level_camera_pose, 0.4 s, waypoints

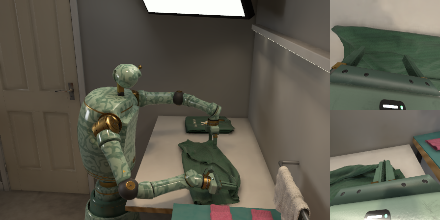R 313 829 1268, 98 21 3, 3 0 -100, 7. L 281 814 1723, 0 100 0, 8 0 -100, 106. Base. Camera 1708, 0 33 94, 100 1 0
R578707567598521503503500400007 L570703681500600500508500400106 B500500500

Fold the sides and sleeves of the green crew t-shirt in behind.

R570707566597522503503500400004
